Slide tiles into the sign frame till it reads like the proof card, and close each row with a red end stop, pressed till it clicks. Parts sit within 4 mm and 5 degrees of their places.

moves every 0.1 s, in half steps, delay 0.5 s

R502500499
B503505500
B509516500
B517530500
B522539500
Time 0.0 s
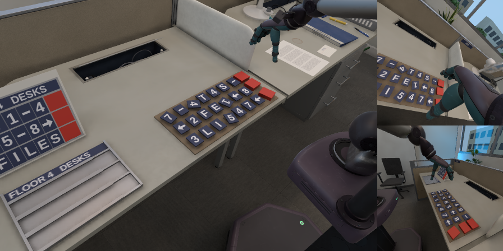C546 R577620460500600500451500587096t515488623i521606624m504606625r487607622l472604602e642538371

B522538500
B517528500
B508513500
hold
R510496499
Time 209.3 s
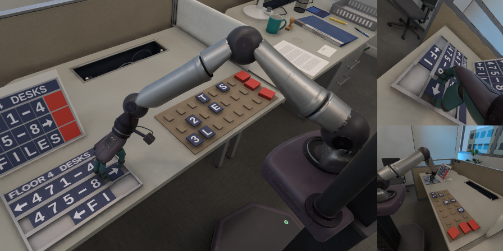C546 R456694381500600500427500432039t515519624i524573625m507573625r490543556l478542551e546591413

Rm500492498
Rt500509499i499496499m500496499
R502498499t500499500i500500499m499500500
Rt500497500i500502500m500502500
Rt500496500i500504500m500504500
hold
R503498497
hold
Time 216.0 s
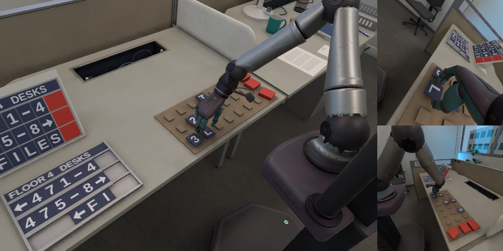C546 R536690430500600500424500435047t515516624i524578625m507578625r490540566l479539560e613572444

Rt500505500i500496500m500495500
hold
Ri500496500
Rt500506500i499498500
Rt501521496i499491499m499491497r500501498l500500498
Rt503534490i498484497m499484495r500500497
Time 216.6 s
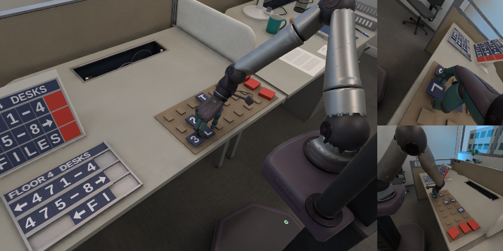C546 R536693430500600500424500435047t515516624i524578625m507578625r490540566l479539560e613575446

Rt503532490m499484494l501500497
R499498498t502529491i498484496m500484495r500500497
R499496498t501524493i499486497m500487496r500500497l501501497
R499486498t501520495i499489498m500489497r500500497
R499476496t501516497i500491499m499491498r500500497l500500498
R486462484t501513498i499493499m500493499r500500497l500500498
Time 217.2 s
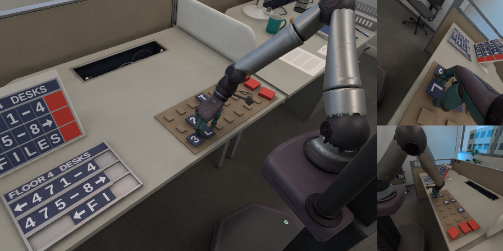C546 R536693430500600500424500435038t516521624i524574625m506574625r490540564l479539558e613575446

R468456467t500511498i500494499l500500498
R442458446t500509499i500495499m500495499r500501498l500501498
R423468429t500508499i500496499
R409480419500498500500r499501499l500501499
R403490412t501509499r499501499l500501499
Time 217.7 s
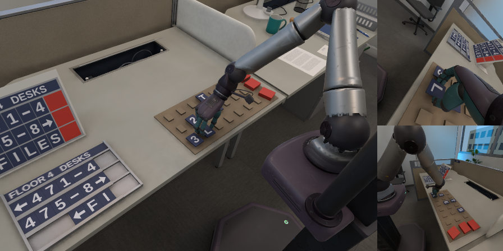C546 R536690429500600500424500435039t515520624i524574626m506574625r491540560l479540554e613573445

R400494409t501511498
R399496407t501512498i499495499m500494498r500502499
R399498407
R400498409t501513498i499494499
R400498409501498502500t502514497m500493498
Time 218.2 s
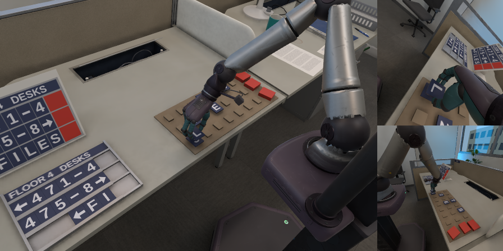C546 R522683417500600500425500434040t515519625i524574625m506574626r490541557l479541552e604568439

R400498409t502515497i499493499e403510436
R402498408
R402498408t501515497m499493498
R405498412
R411500416
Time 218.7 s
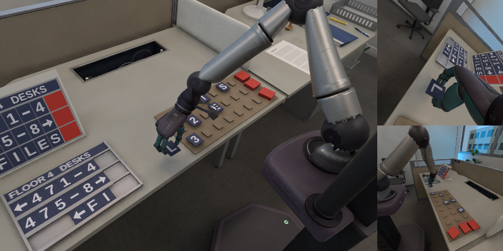C546 R500683398500600500425500434040t515519624i524574625m507574625r490543556l478541551e582569432

R423506429501498502500
R439512443
R458522463
R475528475
R489528487
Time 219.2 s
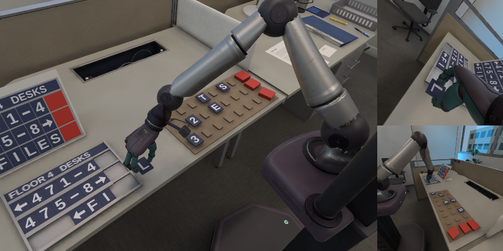C546 R479683379500600500425500433039t516520624i523574625m506574625r490543556l478541551e563572418

R496522493
hold
R502504499t500515497i500493499
hold
hold
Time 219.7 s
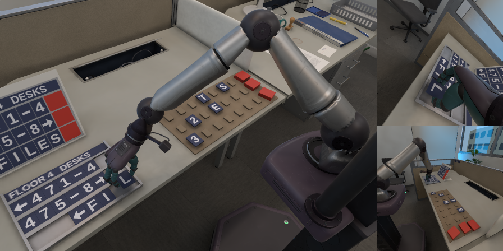C546 R468688369500600500426500433039t516520624i523574625m506574625r490543556l478541551e552578409

hold
hold
R504496501
hold
hold
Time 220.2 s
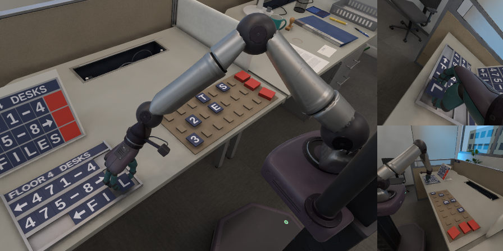C546 R467690368500600500426500433039t515520624i524574625m506574625r490543556l478541551e550581409

R502498499t500514497
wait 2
R504510499
R506520498500498500500
R506524498
R502520499
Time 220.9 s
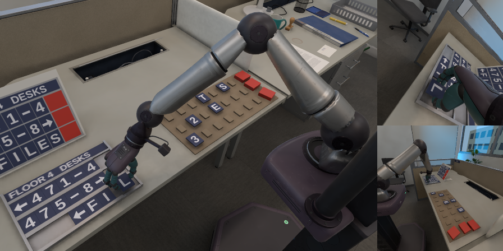C546 R467690368500600500426500433039t515520624i524574625m506574625r490543556l478541551e550580409

hold
R499504503
R499500503
R499500504
Rt501516497
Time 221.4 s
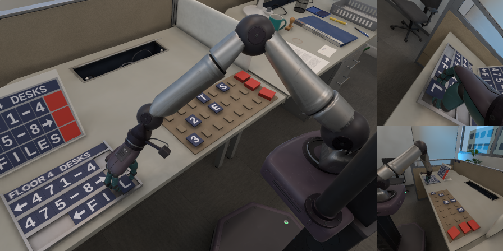C546 R468692368500600500427500432039t515519624i524574625m506574625r490543556l478541551e549582409

R501498502i499493499
hold
hold
Rt500508499i500496499m500496499
Rt499500500i501500500m500499500
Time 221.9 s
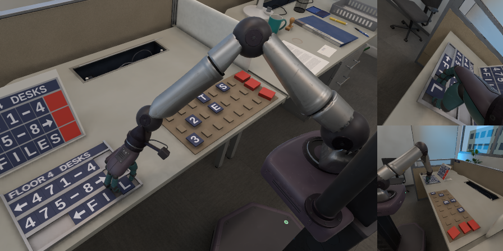C546 R467694369500600500427500432039t515519624i524574625m506574625r490543556l478541551e549584410

R502498499t500498500i500502500m500502500
Rt500496500i500504500m500504500
hold
Rt500498500
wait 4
R501498497
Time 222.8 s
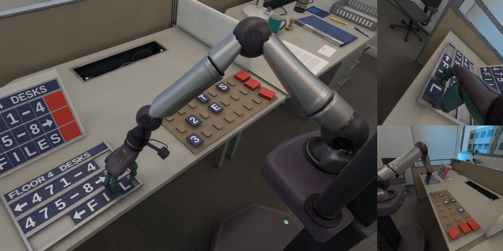C546 R467694369500600500427500432047t515516624i524578625m506577625r490543556l478541551e549584410

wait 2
Rr500499504l500499503
hold
Rr500499503
R501498497498500501500r500500502l500500502
R499496490494500506500r500500502
R494496481489502512500r500499503l500500502
R482494470486502515500r500499503
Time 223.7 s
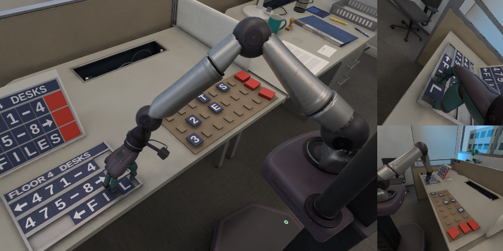C546 R467694368500600500427500432048t515515624i524578625m506578625r490542557l478541552e548584410

R466494463486502515500l500500502
R453496455t500501500
R453498453r500500501
R460500456t500502500l501499501
R471500470
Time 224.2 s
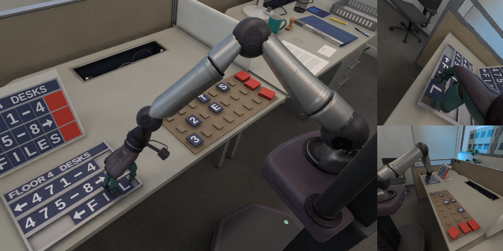C546 R466694367497600497427496432048t515515624i524578625m506578625r490541562l478540556e549585412

R484500482
Rt500503500
hold
R502500499
hold
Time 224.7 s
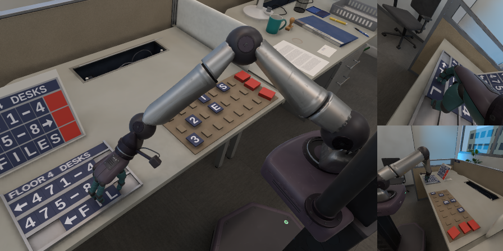C546 R458693358491599491427488433049t515514624i524578625m506578625r490541564l478540558e545591411

hold
R505488503t501502500
R509474508
R522454522t500501500
R536440539502500499500t500499500r500500501l500500501
R557444563503500497500
R571456580504500494500
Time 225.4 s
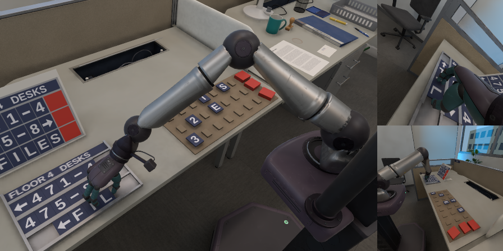C546 R455693356491599491426487433047t515515624i524578625m506578625r490541564l479539558e543592408

R584474594506500494500t500499500r500500501e564448546
R588486599506500492500
R591494602506500492500
R592498604506500492500
R592498606506500494500
